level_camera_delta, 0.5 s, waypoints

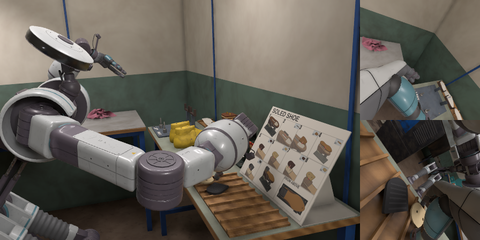R 67 503 1147, -11 87 48, -97 1 -23, 48, tips 21 11 153, 21 105 155, 9 54 93. L -351 136 1897, 80 58 -15, 5 -31 -95, 119, tips 21 14 152, 30 -130 154, 6 -130 154. Base. Camera 531, -1 23 97, 100 6 0

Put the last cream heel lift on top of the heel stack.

R500500500501500500488t500509500i500494500m500500500 L501500499 B500500500
